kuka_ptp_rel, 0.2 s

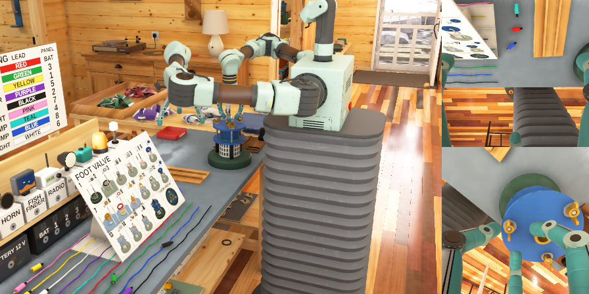R joints 102 39 -101 118 -114 99 -56, 430 -163 1010, 0 0 -100, 23 -97 0, 43, tips 0 -29 147, 26 15 146, -25 15 146. L joints 96 30 -80 95 -130 128 -41, 512 136 1083, 0 0 -100, 48 -88 0, 142, tips 0 88 144, 76 -44 143, -76 -44 143. Torso joints 398. Base. Camera -235 1593 1601, 35 -86 -36, -93 -37 -1

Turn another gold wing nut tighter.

R: PTP_REL {A1 -0.37, A2 -0.63, A3 -2.04, A4 1.26, A5 -0.55, A6 -2.63, A7 -11.81}
R: GRIP(42.6)
